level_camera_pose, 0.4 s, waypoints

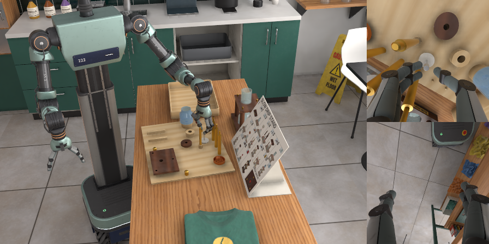R -575 1114 1381, 0 100 0, 91 0 41, 126, tips 0 -75 146, 12 74 147, -12 74 147. L 59 1145 1663, 0 100 0, -68 0 73, 22, tips 0 20 145, 12 -19 147, -12 -18 146. Base. Camera 1230, -2 55 83, 100 4 0
R356779595500600500591500541126t500500500i500500500m500500500 L515786666500600500432500573022t500500500i500500500m500500500 B500500500

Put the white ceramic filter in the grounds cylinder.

L515790666501600500432501573022t500500501
